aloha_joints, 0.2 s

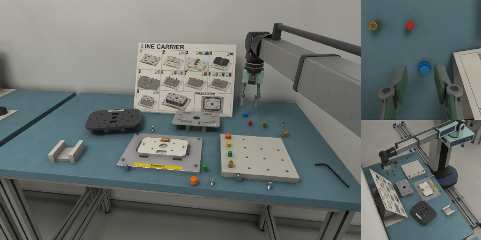R joints 78 92 225 221 0 -92 -160, 232 -886 922, 0 1 -100, 99 -14 0, 37. Torso joints 630. Base. Camera 385 -22 1279, 12 -88 -46, -99 -14 0
[1.368, 1.604, 0.225, 0.221, 0.001, -1.609, -2.800, 0.38, 0.630, 0.000, 0.000, 0.000]

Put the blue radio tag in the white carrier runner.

[1.369, 1.575, 0.236, 0.231, 0.000, -1.577, -2.813, 0.35, 0.630, 0.000, 0.000, 0.000]
